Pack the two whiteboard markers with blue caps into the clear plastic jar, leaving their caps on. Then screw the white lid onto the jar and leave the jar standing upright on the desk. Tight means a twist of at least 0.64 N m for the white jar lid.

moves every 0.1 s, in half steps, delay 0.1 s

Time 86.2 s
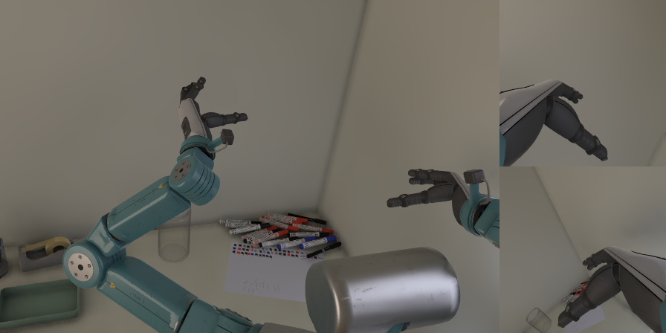C532 R586614422427543552559501581096t515488623i521606624m504606625e664637369 L499601469556494582579534449096t515512623i521394624m504394625e444668418

hold
R499494497 L499494497
R497480496e491492509 L498480495e496482491
R497464494e484484514 L497464494e492464485
R497450494503500499500e480474512 L497452494501500498500e490448476
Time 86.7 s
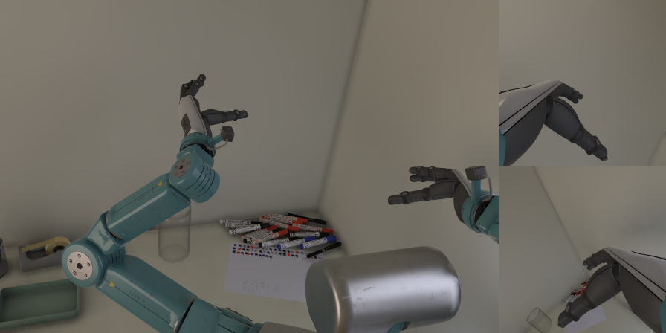C532 R586612421427543552558501581096t515488623i521606624m504606625e663636370 L499599469556494582579534448096t515512623i521394624m504394625e444666417

R497452496e484470505 L497452496e490446476
R500458500e487470502 L500456500e491450482
R501460503e488470501 L501458503e491450482
R501460503e489470499 L500460500e491452482
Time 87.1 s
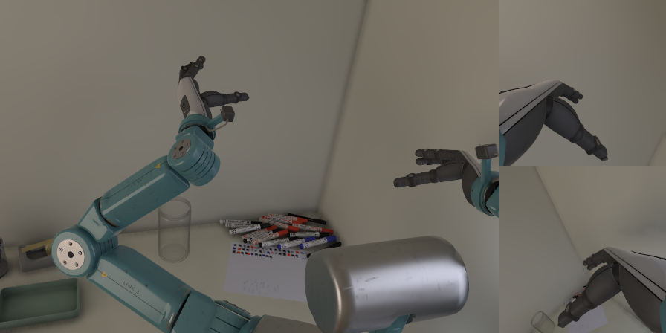C532 R586601420427543553558500581096t515488623i521606624m504606625e660631371 L498588468556493582579533449096t515512623i521394624m504394625e442655412

R500460500e489470499 L500460500e493452483
R502462501e488472501 L501462503e494454486
R503464504e489476503 L503464504e494454486
R502466505497500501500e488478505 L503468504e495456488
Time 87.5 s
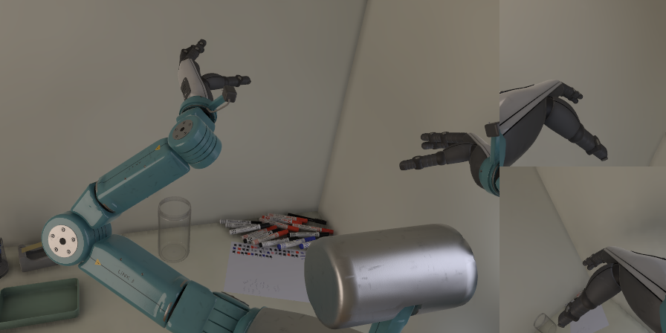C532 R586593421427543553558500581096t515488623i521606624m504606625e658625371 L498579468556493582579533449096t515512623i521394624m504394625e441645409

R502476505e491486509 L502476505499500502500e496466495
R502492505e494500511 L503490506
R499502506e494506511 L501502507
Re496506507
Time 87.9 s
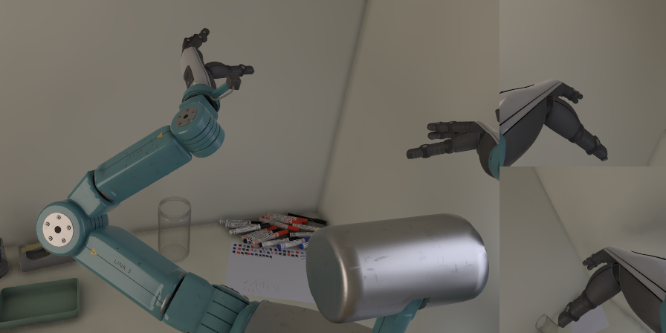C532 R587588420426543552558501581096t515488623i521606624m504606625e656622372 L500575468556494582579534449096t515512623i521394624m504394625e440637407

hold
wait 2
Li499500500m500508500
Li497500500m500530494
Li495500500m501553474
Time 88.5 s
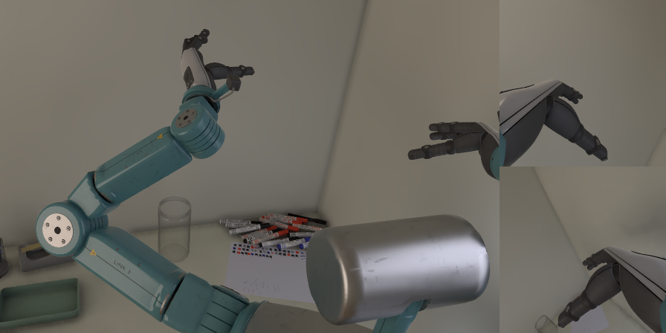C532 R587588420427543553559501581096t515488623i521606624m504606625e656622373 L500575468556494582579534449096t515512623i521394624m504395625e440638408

Li495500500m502552453
Lm502532456
Lm501511474
Lm501502491
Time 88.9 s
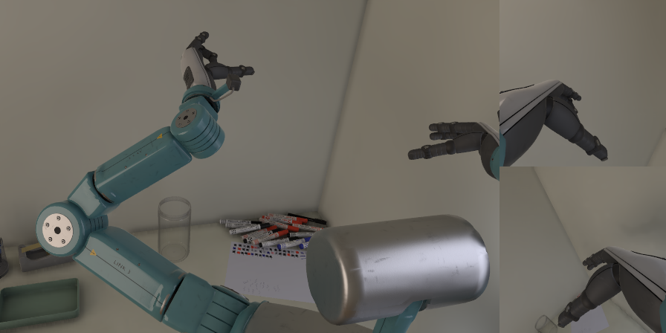C532 R587588420427543553559501581096t515488623i521606624m504606625e656622373 L500575468556494582579534449072t515512623i516395624m506455579e440638407

hold
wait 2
Rt500498499i500503498m500501499
Rt500491496i500511495m500507497
Rt500483491i500518490m500515491
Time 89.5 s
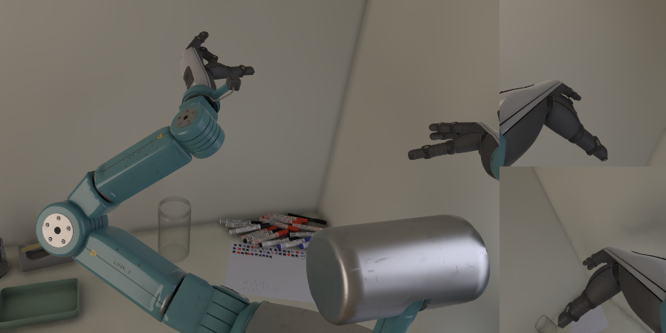C532 R587588420427543553559501581096t515487623i521606624m504607625e656622373 L500575468556494582579534449072t515512623i515395624m507456575e440638407

Rt501480486i500522484m500517488
Rt501484487i500517487m500517487
Rt499491491i500511489m500511490
Ri500504495
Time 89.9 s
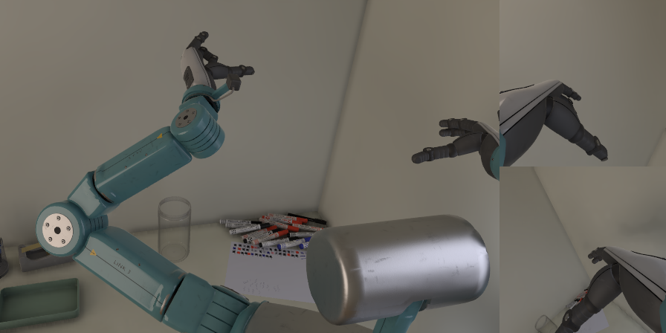C532 R587588420427543553559501581096t516466609i521627610m504626612e656622373 L500575468556494582579534449072t515512623i515395624m507456575e440638407

Rt499498498
hold
Rm500501500
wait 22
Re507490488
Re518480471
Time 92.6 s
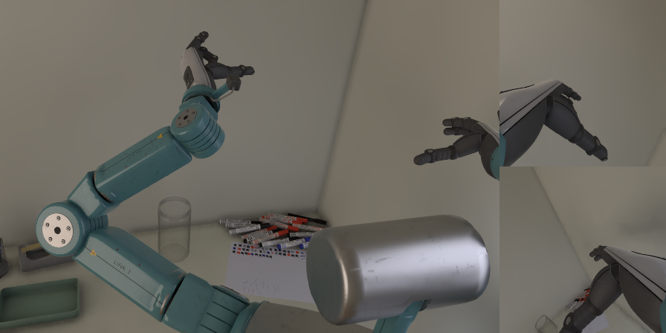C532 R587588420427543553559501581096t515463606i521630607m504631608e656622373 L500575468556494582579534449072t515512623i515395624m507456575e440638407

Re525472457
Re524468451
hold
hold
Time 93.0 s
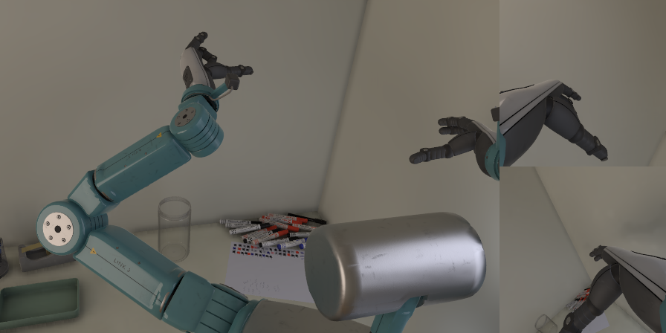C532 R586589421427543552558501581096t515463606i521630607m504631608e660617365 L499575469556494582579534448072t515512623i515395624m507456575e440638407

Re503498495
hold
hold
hold
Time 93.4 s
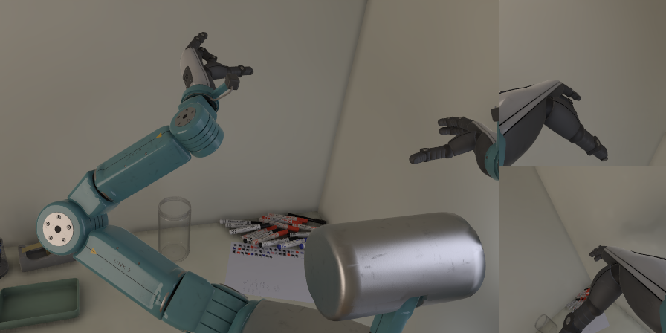C532 R586589422427544552558501581096t515463606i521630607m504631608e661616363 L499576470556494582579534448072t515512623i515395624m507456575e440638407

hold
hold
hold
hold
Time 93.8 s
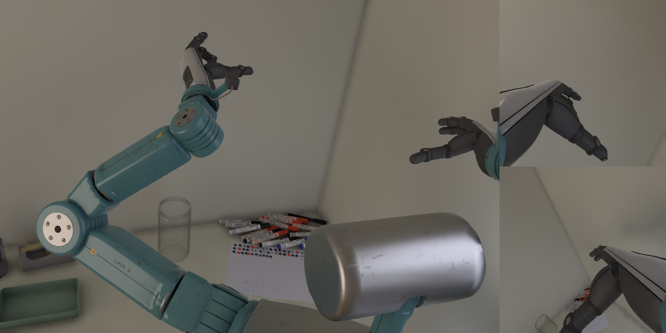C532 R586589422427543552558501581096t515463606i521630607m504631608e661616364 L499576469556494582579534448072t515512623i515395624m507456575e440638407

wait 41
L505516507497502501500t500497501i500508502
L510536515494504503500t500492502i500514502
L518568525486506509500t500489501i500516501
L525594534481510510500t500489501i500512500
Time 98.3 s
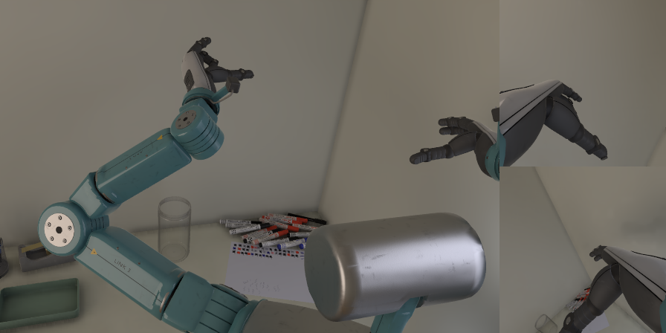C532 R586589422427544552558501581096t515463606i521630607m504631608e661616364 L500579471558496582578534447065t515510624i515402625m507456575e440640409

L533610540478512511500t500490500i500510500
L534616543477512513500t500490500i500512500
L534618543477510513500t500490500i500512500
L535618541478510511500t500490500i500511500e529586527
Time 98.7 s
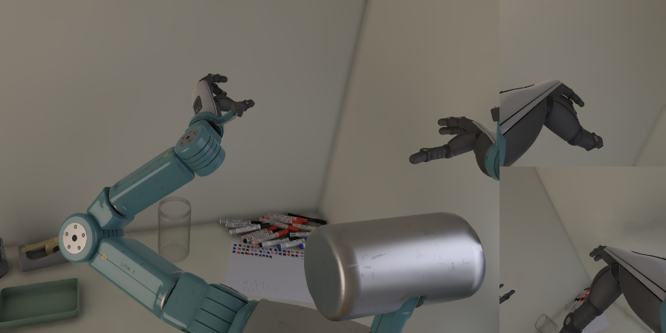C532 R586589422427544552558501581096t515463606i521630607m504631608e661616364 L505598477563510577572531438047t515498625i515415626m507456575e445657420

L535620541479510509500t500491500i500510500
L535620541481510510500t500491500i500505500
L535620541482510509500t500491500i500505500
L535618541482508509500t500490500e516560488
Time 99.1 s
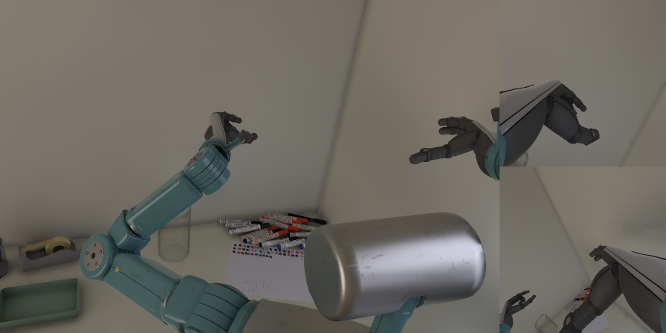C532 R586589422427544552558501581096t515463606i521630607m504631608e661616364 L513624486567527570564526428028t515486625i515429626m507456575e451675424

L535618541482508509500t500497499i500507499m500500499e510550485
L536620539485508508500t501483495i502519494m500500497e511546483
L537622540485508508500t500497500i500499500m499500500
L535620541485508508500t500489498i501507498m500500499
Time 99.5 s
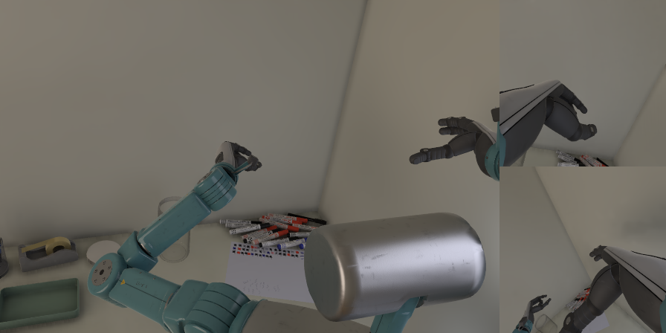C532 R586589422427544552558501581096t515463606i521630607m504631608e661616364 L521652495569540560557520421013t516475624i516438624m507456574e454687421

L536618539486508506500t499505502i498489503m500500501
L536620539486508506500i499493501m500500501e522536493
L537620540486508506500e524532497
L536620539487508507500e530534500
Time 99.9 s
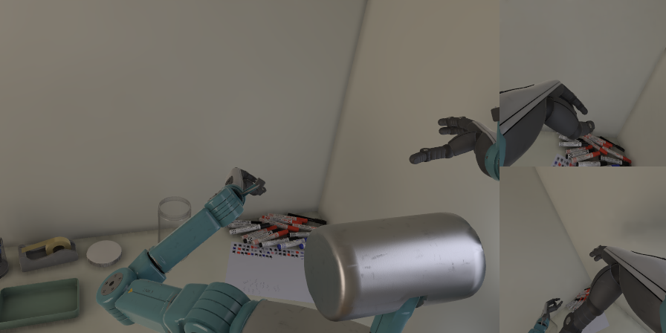C532 R586589422427544552558501581096t515463606i521630607m504631608e661616364 L529678503570550551552514416011t515472624i515436625m506456574e458696419

L537620538488506505500e538536502
L536620539488506505500e541534504
L536618539488506505500e545532508
L537620538488506505500e549530510
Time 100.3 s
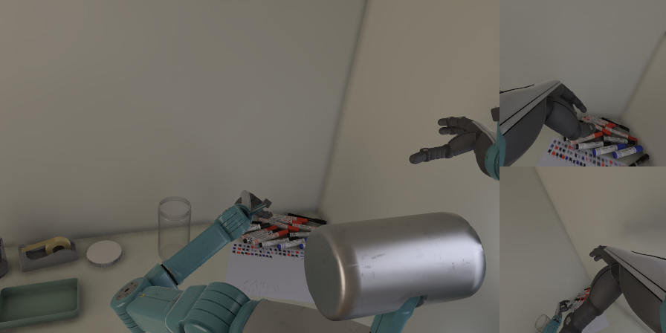C532 R586589422427544552558501581096t515463606i521630607m504631608e661616363 L537703511570557543547508412015t515474624i515432625m506456575e466703419

L537618538489506503500e552526514
L533608536491506504500
L525588529491504504500
L519564524494502503500
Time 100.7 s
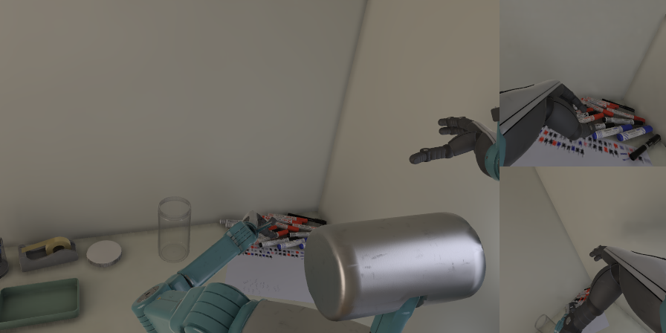C532 R586589422427544552558501581096t515463606i521630607m504631608e661616364 L544728518570562534542502409015t515475624i515432625m506456575e476708422

L510540515497502501500
L506522506
hold
L502502501499500502500
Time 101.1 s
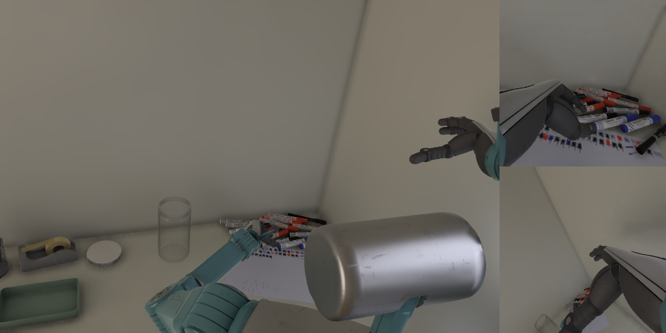C532 R586589422427544552558501581096t515463606i521630607m504631608e660616364 L547738522570564531540500408015t515475624i515432625m506456575e482710424

L499500502
hold
hold
L511506501
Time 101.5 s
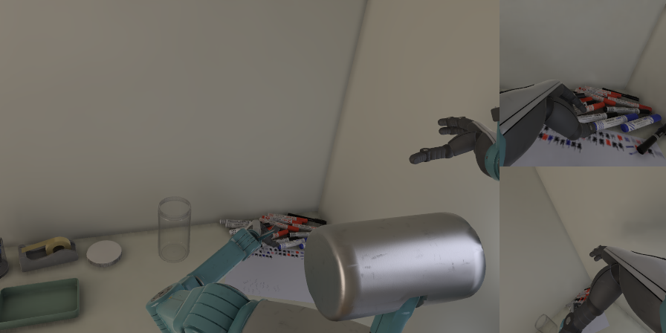C532 R586589422427544552558501581096t515463606i521630607m504631608e661616364 L547738522570565531540500408015t515475624i515432625m506456575e482710424

L523512503
L537520504
L540524505
L531524505
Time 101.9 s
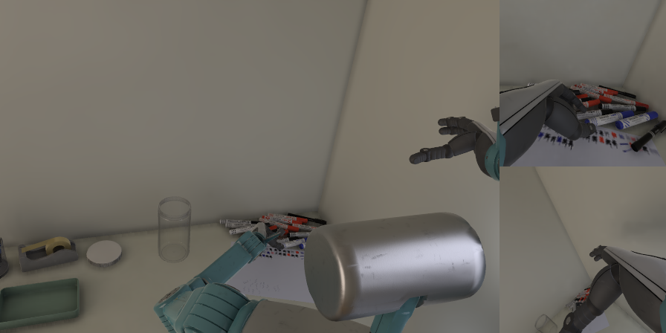C532 R586589422427544552558501581096t515463606i521630607m504631608e661616364 L553742522570565531540500408015t515475624i515432625m506456575e486711425

L515522501
L506518497
L503518495
L502510496
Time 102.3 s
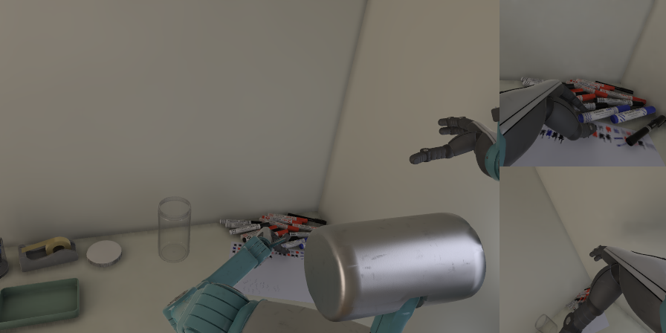C532 R586589422427544552558501581096t515463606i521630607m504631608e660616364 L556745523570565531540500408015t515475624i516433625m506456575e491713425

Li499498501
hold
L500504500498500499500
hold
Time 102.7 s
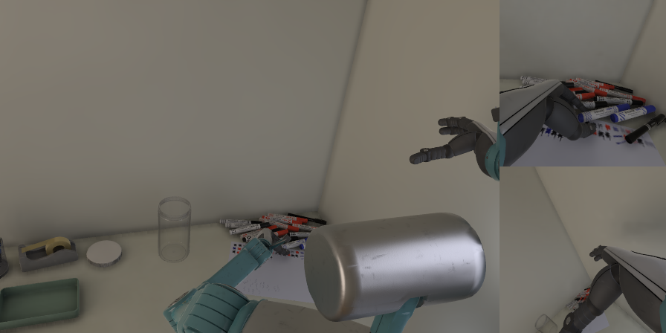C532 R586589422427544552558501581096t515463606i521630607m504631608e661616364 L556746522570564531540501408015t515475624i515433626m506456574e492713424

hold
hold
Lt500494500i500506500
hold
Li500507500
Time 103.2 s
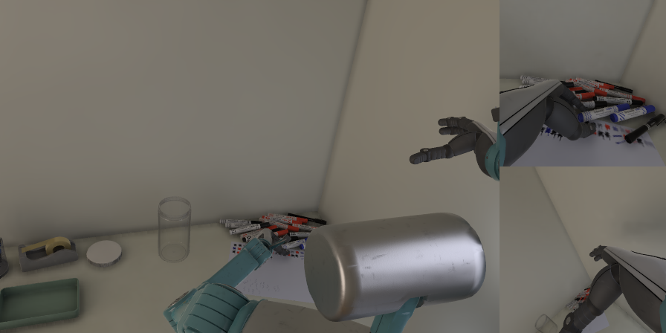C532 R586589422427544552558501581096t515463606i521630607m504631608e661616364 L556746522570564531540500408014t515474624i515433626m506456574e492713424

Lt501495500i501507500
Lt501500500i500502500
Lt500494498i501507497m500500499
Lt501488496i502512495m500500497
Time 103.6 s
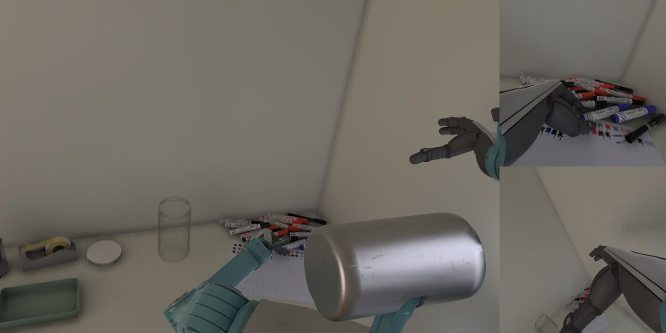C532 R586589422427544552558501581096t515463606i521630607m504631608e661616364 L556746522570564531540500408007t515470625i515439627m506456574e492713424

Lt501483495i503516494
L500494500t501486496i502512496m500500497
L500480500t501489497i501510497m500500497
L495454502502502501500t501492498i501508498m500500497
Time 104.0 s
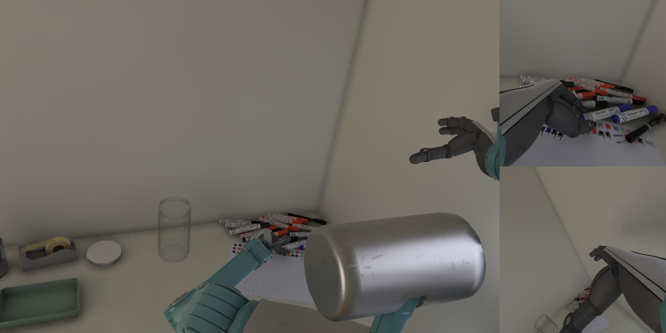C532 R586589422427544552558501581096t515463606i521630607m504631608e661616364 L556746522570565531540500408005t515469624i516440625m506456572e491713424

L487424502503504506500t501494498i501506498m500500497e466472518
L470402502504512514500m500500497
L450390501507520522500m500500497
L434388497509526530500t501491498i501508498m500500497
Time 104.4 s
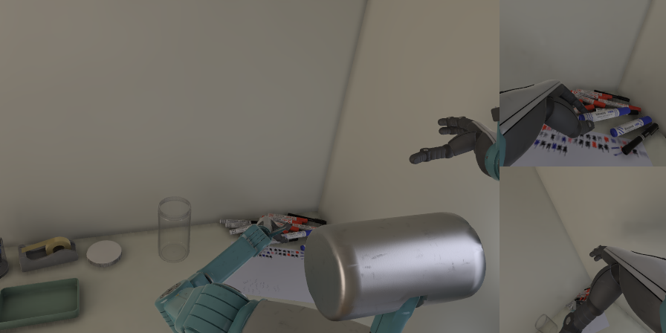C532 R586589422427544552558501581096t515463606i521630607m504631608e660616364 L553732522568567530537504407006t515469624i516440625m506456568e485708427

L429386497510530532500t501490497i501509497m500500497
R500500500 L428390496510530532500t502488497i502511497m500500497
L428390496510530532500t502487496i502513495m500499498
L428388496509530534500t502489497i502511496m500499498
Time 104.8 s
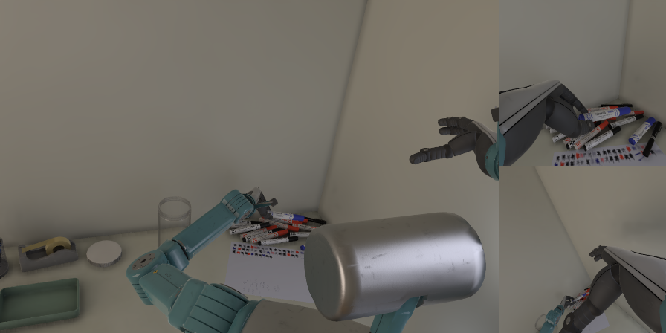C532 R586589422427543552558501581096t515463606i521630607m504631608e661616364 L538709521556579522516516403005t515468624i516440625m506456564e468691432

L428388496509530534500t501491498i501510497
L424392494511532535500t501494498i501506498
L419400495512534538500
L408410494512538542500m500500501
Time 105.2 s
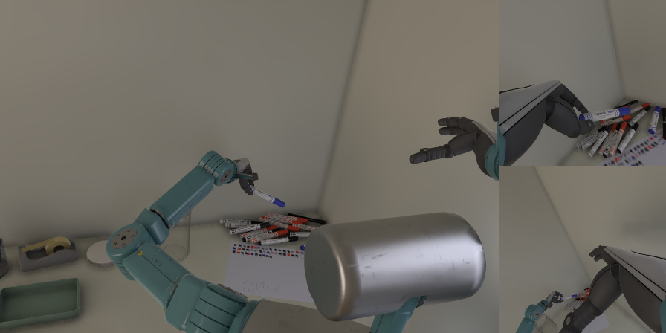C532 R586589422427543552558501581096t515463606i521630607m504631608e661616364 L522687520539590518489524404006t515469624i516440625m506455563e459674433

L400426492513542548500
L390446489516546551500
L384466488518548555500t502492498i501508498
L381488489517550557500t501493499i500506499
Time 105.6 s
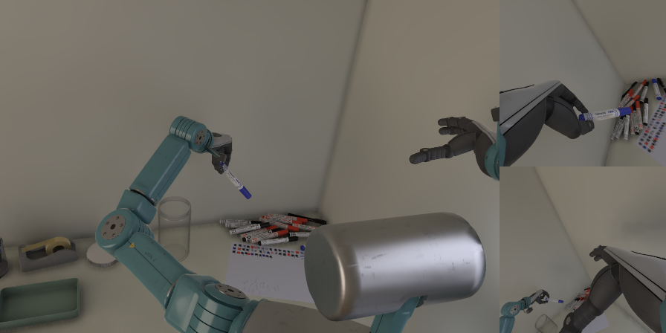C532 R586589422427544552558501581096t515463606i521630607m504631608e661616364 L501671518514597519454524414006t515469624i516440625m506455563e455665432

L386506489516548556500
L399514490515542549500t501494499i501507498
L419516491512532538500
L446512496508522527500
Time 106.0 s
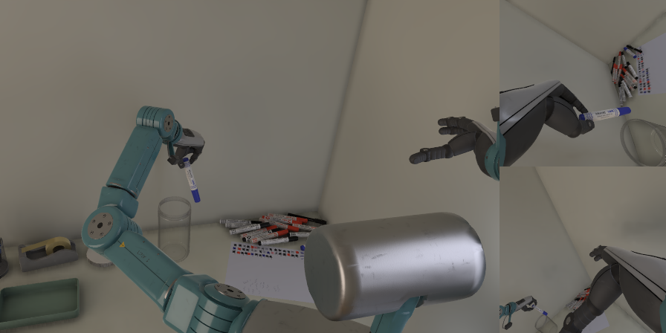C532 R586589422427544552558501581096t515463606i521630607m504631608e661616364 L476671516485594531423509437006t515468624i515439626m506455563e450660427

L470508497505514516500
L485504499
L494500499501502503500
L500500500499500502500
